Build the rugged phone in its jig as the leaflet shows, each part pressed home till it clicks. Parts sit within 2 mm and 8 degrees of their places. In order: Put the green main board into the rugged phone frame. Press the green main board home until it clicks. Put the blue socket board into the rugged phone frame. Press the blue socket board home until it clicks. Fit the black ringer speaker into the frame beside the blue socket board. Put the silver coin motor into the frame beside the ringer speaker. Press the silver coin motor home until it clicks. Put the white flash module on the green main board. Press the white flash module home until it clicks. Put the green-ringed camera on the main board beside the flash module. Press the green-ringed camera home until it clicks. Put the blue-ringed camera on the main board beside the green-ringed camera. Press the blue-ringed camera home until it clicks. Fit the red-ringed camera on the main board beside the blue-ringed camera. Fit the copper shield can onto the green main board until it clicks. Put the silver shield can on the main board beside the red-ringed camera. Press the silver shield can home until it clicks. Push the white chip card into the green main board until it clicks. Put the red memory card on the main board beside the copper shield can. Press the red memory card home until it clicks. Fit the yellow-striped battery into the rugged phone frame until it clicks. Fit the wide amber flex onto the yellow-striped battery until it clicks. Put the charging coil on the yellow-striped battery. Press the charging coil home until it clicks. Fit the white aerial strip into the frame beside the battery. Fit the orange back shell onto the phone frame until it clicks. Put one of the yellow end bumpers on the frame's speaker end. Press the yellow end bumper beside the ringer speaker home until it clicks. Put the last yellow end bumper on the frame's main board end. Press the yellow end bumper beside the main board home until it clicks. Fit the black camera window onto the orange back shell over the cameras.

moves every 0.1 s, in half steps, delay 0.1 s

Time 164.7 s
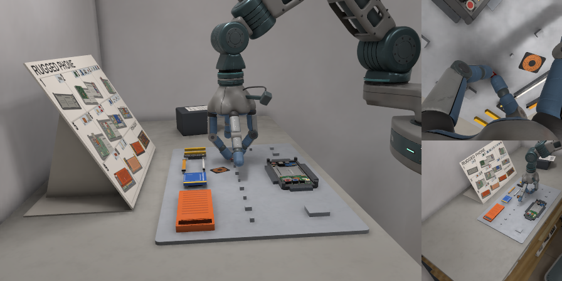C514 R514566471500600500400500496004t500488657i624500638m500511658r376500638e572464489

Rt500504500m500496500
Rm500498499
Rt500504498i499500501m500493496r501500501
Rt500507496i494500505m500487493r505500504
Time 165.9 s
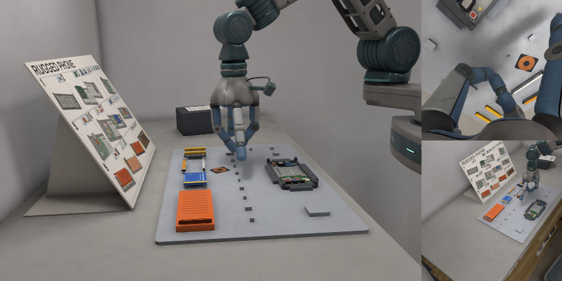C514 R516561468500600500400500496000t500493657i609500650m500506658r391500650e575461489

R566488419
R573492412500502500500
R571500411i497500502r503500502
R570508412i496500502r504500502
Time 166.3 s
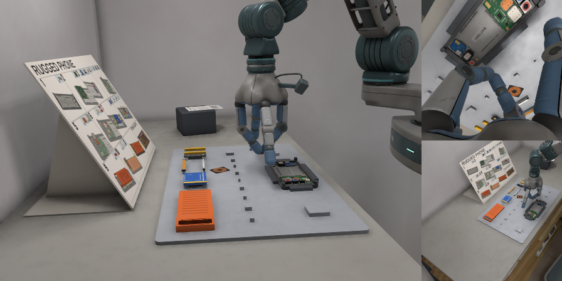C514 R530558451499600500400499497000t500493657i603500653m500506658r397500653e583457484

R559512427
R542514449i499500500r501500500
R524512473i499500500r501500500
R509506490i498500501r502500501
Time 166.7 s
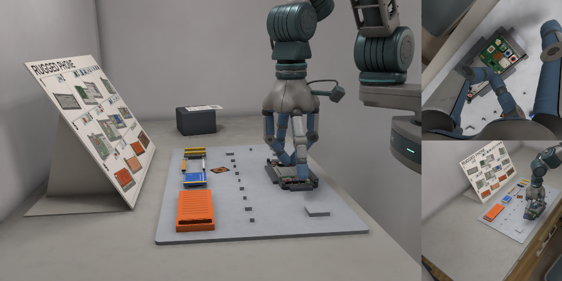C514 R541561437500600500400500497000t500493657i599500655m500506658r400500655e586456477

hold
hold
hold
R497512500
R497524500
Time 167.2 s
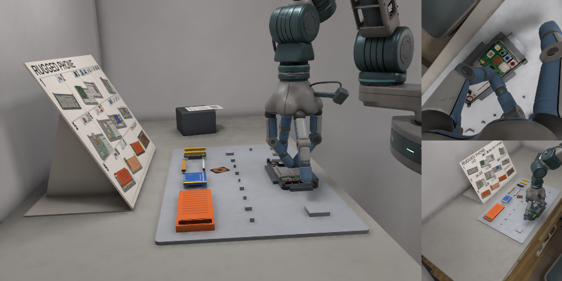C514 R542561436500600500400500497000t500493657i597500656m500506658r402500656e586456477

R497524500
R499516499
R500510500
R500506500
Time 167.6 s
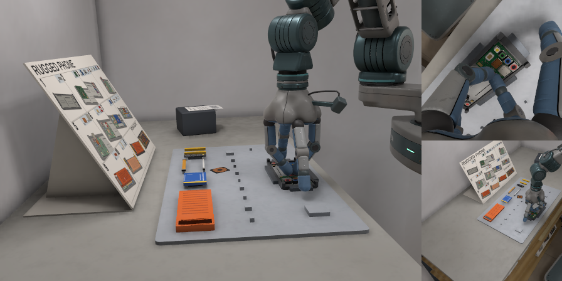C514 R541566436500600500400500497000t500493657i597500656m500506658r403500656e584457475

R500502500500502500500
hold
R500500500500500500500
hold
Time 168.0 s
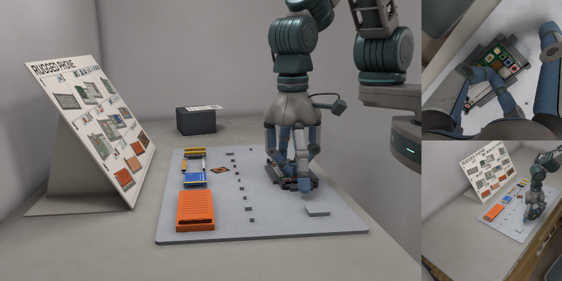C514 R541567436500600500400500497000t500493657i597500656m500506657r402500656e584458475

Rm500485491
Rt500505497i507500496m500491494r496500498
Rt500498499i518500489m500500498r484500490
Rt500494500i518500489m500507500
Rt500494500i514500490m500508500r478500485
Ri512500490
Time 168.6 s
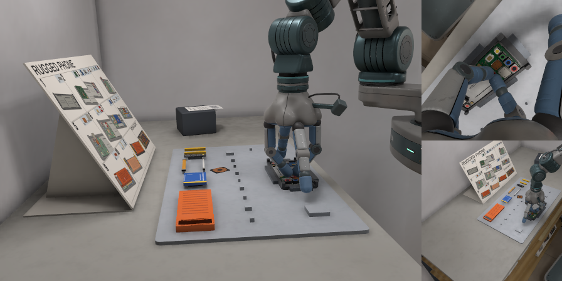C514 R541567436500600500400500497000t500490657i611500648m500508657r391500649e584458475

Rt500498501i509500492
Ri505500496
hold
Ri501500500r499500499
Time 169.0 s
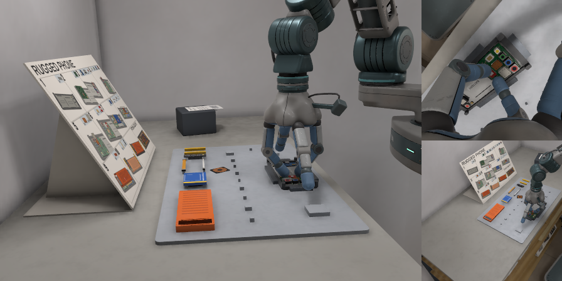C514 R541567436500600500400500497010t500486658i623500639m500515657r377500639e584458475

Ri502500499
R500494500
R501486501
R506482500500500494500
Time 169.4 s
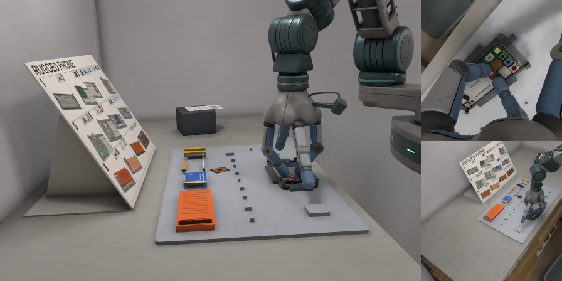C514 R541566436500600500400500497010t500486658i624500638m500515657r376500638e584457475

R511484502501500487500
R513486506502500486500e495504506
R513488509501500487500e498506509
R509492508499500492500
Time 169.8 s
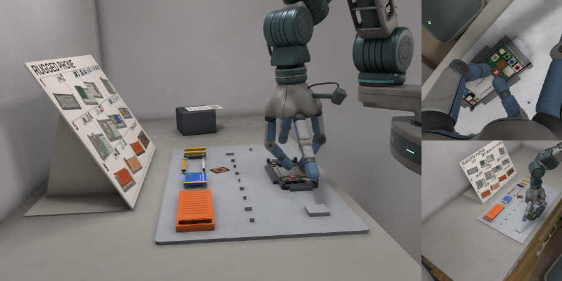C514 R544563437507600501400507497010t500486658i624500638m500515657r376500638e584457476

hold
hold
hold
R500510494
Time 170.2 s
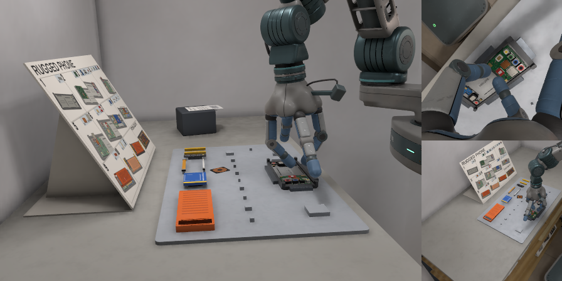C514 R545562438510599500401510497010t500486658i624500638m500515657r376500638e584458477

R499520492
R499520492
R500514497
R500510500
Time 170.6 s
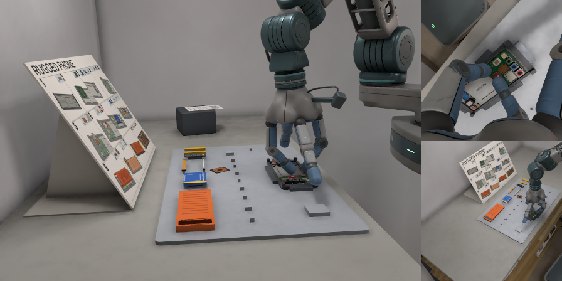C514 R545565436511599501401511497010t500486658i624500638m500515657r376500638e582459475

R500506500
R500506500
R501506501m500500501
R501506501
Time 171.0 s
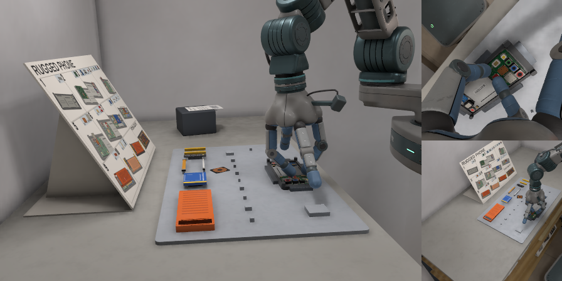C514 R545566436510599500401510497009t500486658i624500638m500514656r376500638e581459475

R501504501
Rm500502502
hold
Rm500503502
hold
Rt500495500m500509502
R501498501t500489500m500517502
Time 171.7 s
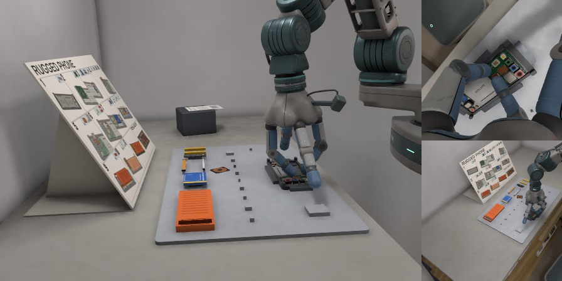C514 R544566436510600500401510497008t500486658i624500638m500513657r376500638e582459475

R501490501m500519501
R500480500m500518501
R497474500m500505500
R484476500m500497500
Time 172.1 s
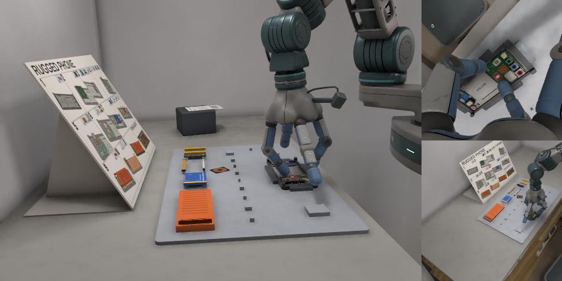C514 R545565437510599500401510497033t500476658i624500638m500527658r376500638e582458476

R466480499500500503500m500494499
R436482500
R414482501500500506500
R398488501500500506500
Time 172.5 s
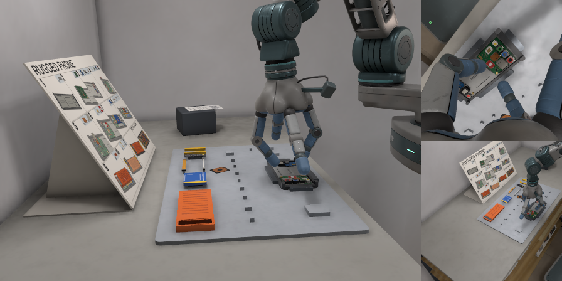C514 R540560436509600500400509497034t500475658i624500638m500527658r376500638e580459476

R395492501500500506500m500499500
R395496501499500507500
R395500501501500508500e445538481
R397506502501500508500e442546481
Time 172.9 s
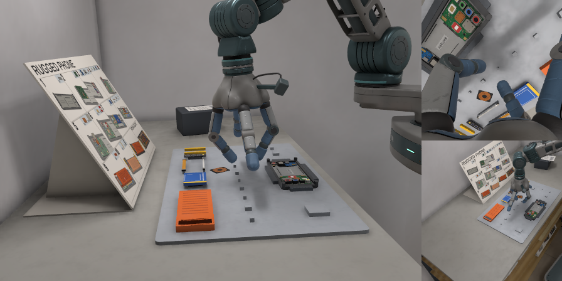C514 R515557437505600500400505497032t500475658i624500638m500526657r376500638e568464472

R404512500499500507500
R426514502
R452514500500500506500
R477510499
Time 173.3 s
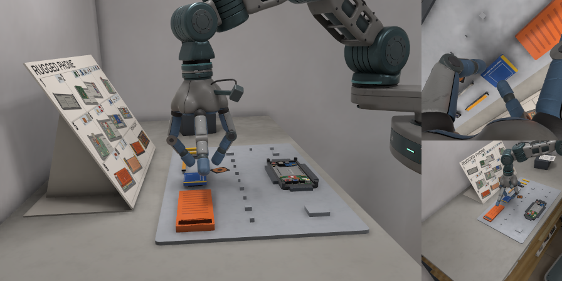C514 R495559437502600500400502497032t500475658i624500638m500526657r376500638e556473468

hold
hold
hold
R500510500
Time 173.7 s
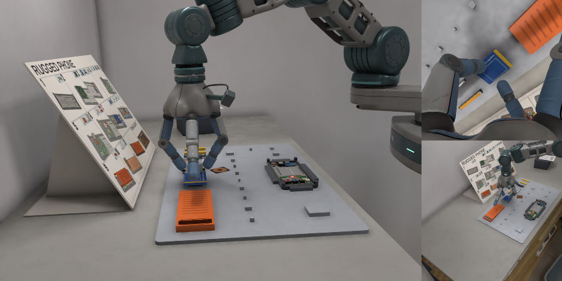C514 R492561437500600500400500497032t500475658i624500638m500526657r376500638e554474467

R501520499
R501520499
R500514500
R500510500
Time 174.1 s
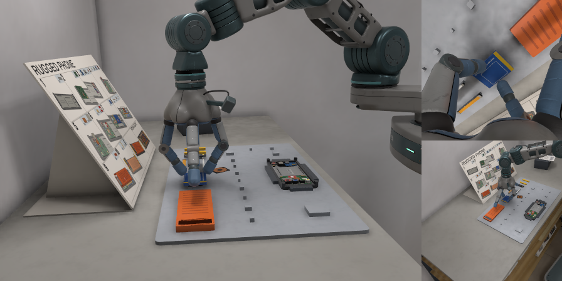C514 R492564437500600500400500497032t500475658i624500638m500526657r376500638e554475467

R500506500
R500502500
hold
hold
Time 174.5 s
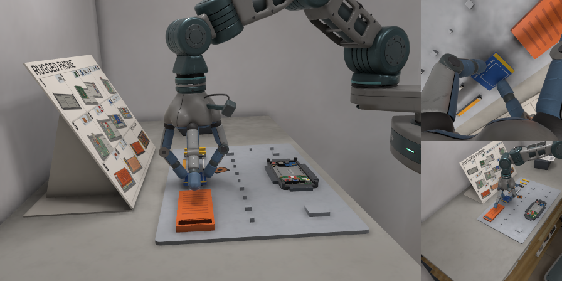C514 R492565437500600500400500497032t500475658i624500638m500526657r376500638e554476467

Rt500502499m500498499
R500502500t500506498i497500502m500493498r502500502
Rt500502499i499500500m500499499r500500499
Rt500503499i498500502m500495498r501500501
Rt500504499i495500504m500494498r505500504
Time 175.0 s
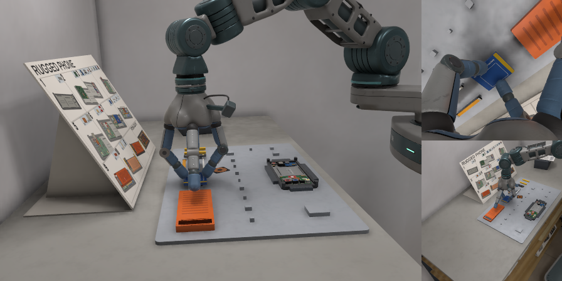C514 R492565437500600500400500497027t500478657i622500639m500523657r377500639e553476467

Ri494500505r507500506
Ri493500505r507500506
Ri493500505r507500505
Ri493500505r507500505
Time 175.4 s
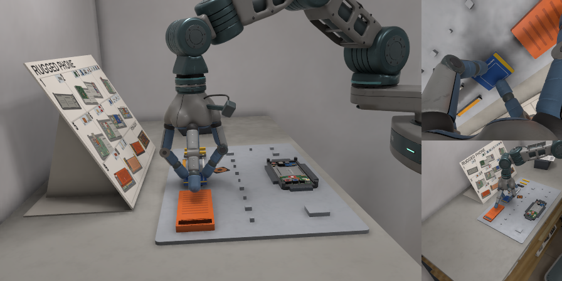C514 R492565437500600500400500497026t500478657i616500644m500523657r383500645e553476467

Ri494500504
Ri494500504r507500504
Ri494500504r506500504
Rr506500504
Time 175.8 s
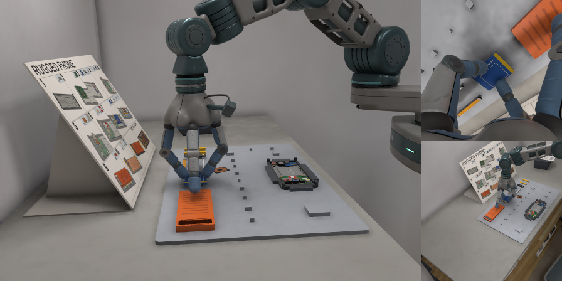C514 R492565437500600500400500497026t500478657i609500649m500523657r391500650e553476467

R500498500i495500503r506500503
R500492500i495500503r503500501
R500486500
R500480500r501500501
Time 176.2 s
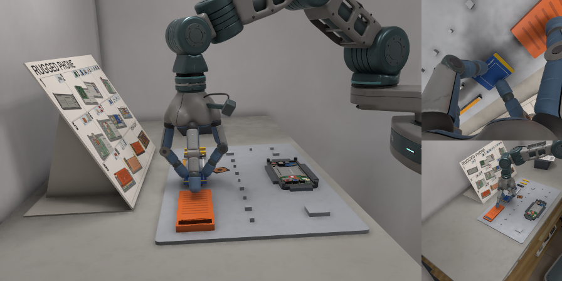C514 R492565437500600500400500497026t500478657i604500652m500523657r397500653e554476467

R509476502
R523478504
R547482510
R575482515
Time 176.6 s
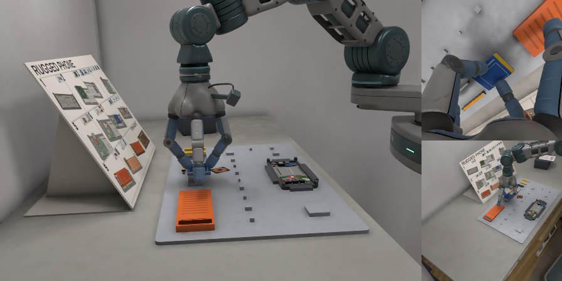C514 R496560437500600500400500497026t500478657i602500654m500523657r398500654e556473468

R593484521
R601490522
R602496521
R602500521e573470535
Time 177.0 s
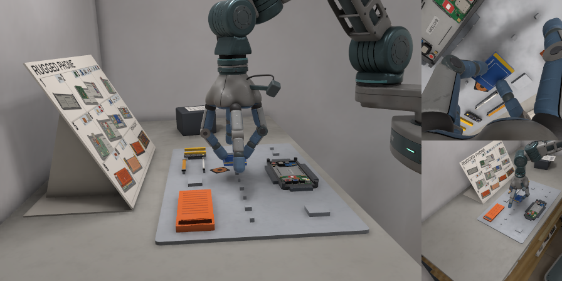C514 R515557442499600500400499497026t500478657i602500654m500523657r398500654e570463474

R602504521
R599508521
R583512518
R559514512
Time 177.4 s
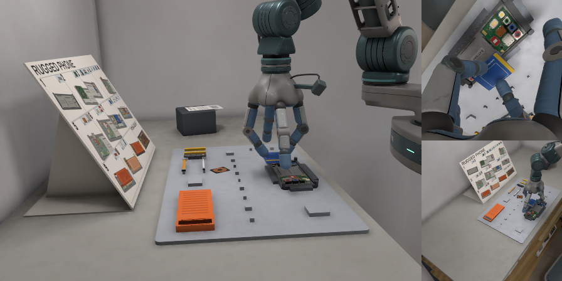C514 R537559446499600500400499497026t500478657i602500654m500523657r398500654e586456481

R532512507
R511506502
hold
R500500500
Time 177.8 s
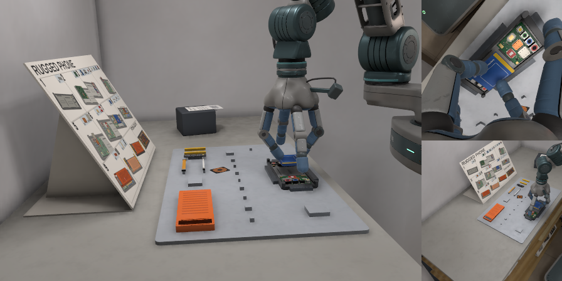C514 R543561447499600500400499497026t500478657i602500654m500523657r398500654e590455483

hold
R500504500
R500510500
R501516499
R501520499
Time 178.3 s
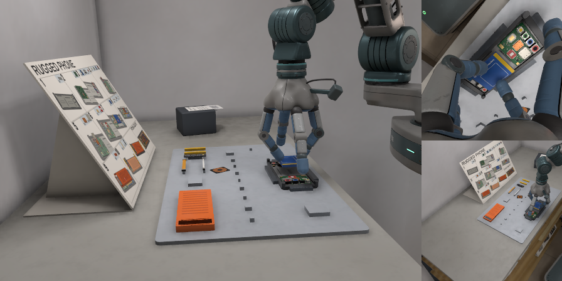C514 R543562447500600500400500497026t500478657i602500654m500523657r398500654e590455483

R500518500
R500514500
R500510500
R500510500
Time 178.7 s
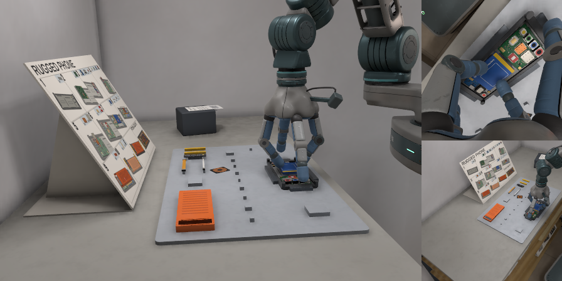C514 R543565447500600500400500497026t500478657i602500654m500523657r398500654e588456482

R500510500
R500514500
R500518500
R501520501
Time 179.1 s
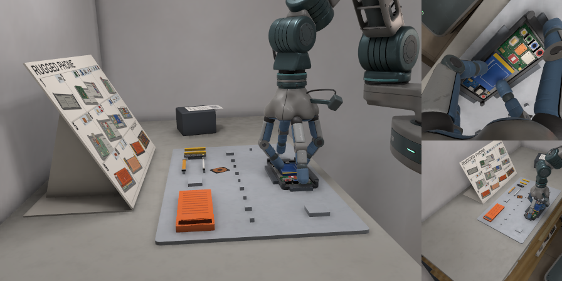C514 R543566447500600500400500497026t500478657i602500654m500523657r398500654e588456481

R501522501
hold
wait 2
R500508500t500500499i502500499m500496498r497500498
R500496500t500491501i511500494m500506500r489500493
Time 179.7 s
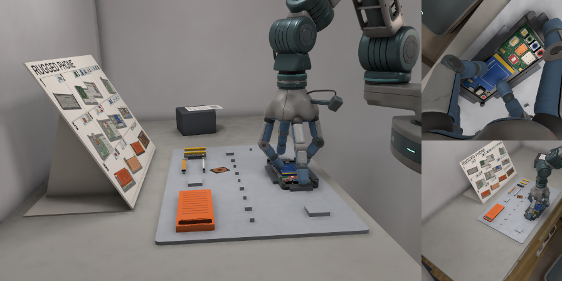C514 R543566447499600500400499497026t500478656i602500654m500524656r398500654e588456481

R500490500t500480501i515500491m500517501r482500488
R501484501t500478501i518500487m500521501r481500486
R499482501i513500489r488500490
R496478502499498499500t500494500i507500494m500509500r494500494
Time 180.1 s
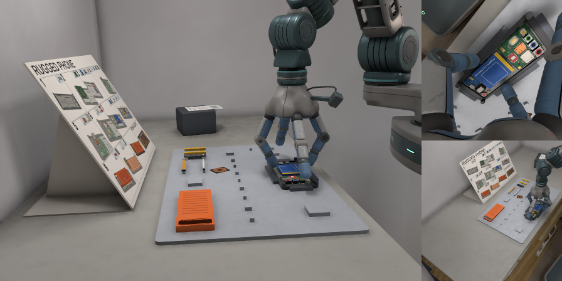C514 R543564447500600500400500497062t500458657i618500643m500539657r380500642e589456482

R486478504499488499500i504500496
R469482508500476500500
R443484513500456500500
R422484519500438500500r500500501
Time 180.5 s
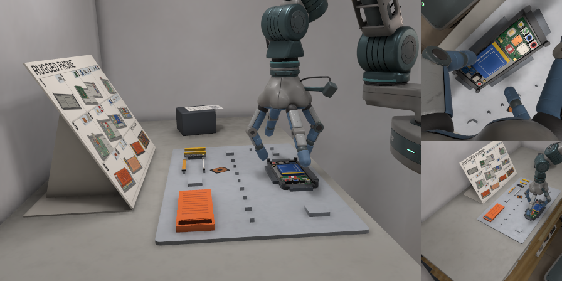C514 R538560448500600500401500484071t500455657i624500638m500545657r377500638e588455483

R409486524500430500500
R405490523501426501500r499500500
R405494523501424501500e442536494
R405498523501424501500
